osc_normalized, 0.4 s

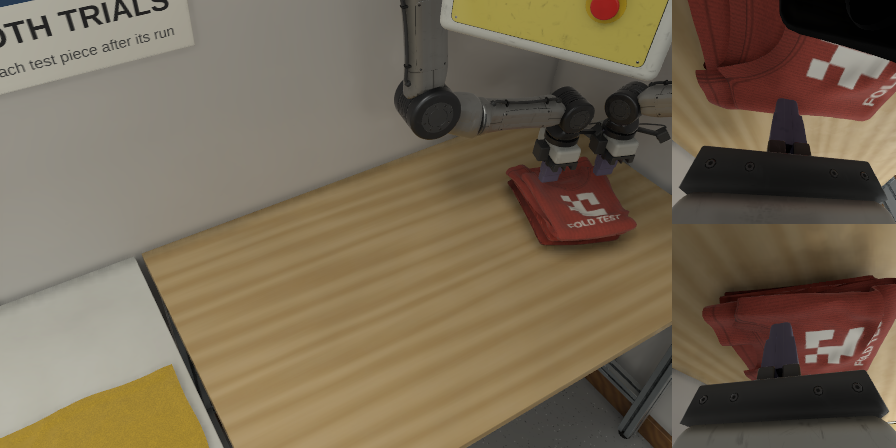R 359 -121 107, -1 0 -100, -76 -65 0, 0. L 272 -22 108, 0 0 -100, -76 -65 0, 0. Base. Camera -895 -147 998, 62 36 -70, 50 -87 0

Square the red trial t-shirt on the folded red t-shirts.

[0.081, 0.073, -0.143, 0.000, 0.000, 0.000, 0.99, 0.083, 0.074, -0.144, 0.000, 0.000, 0.000, 1.00, 0.000, 0.000, 0.000]
